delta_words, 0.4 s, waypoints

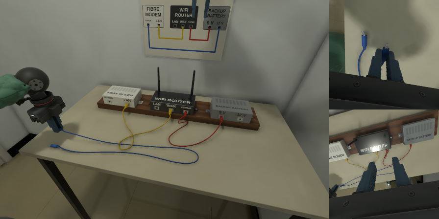R 129 60 687, 0 100 0, 98 0 -22, 32. L -430 441 481, 0 100 0, 23 0 97, 11. Camera 503, 0 59 81, 100 0 0

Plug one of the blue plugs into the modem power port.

R down 1 away 1 tipaway 0 L right 45 up 43 away 44 cw 33 close 10
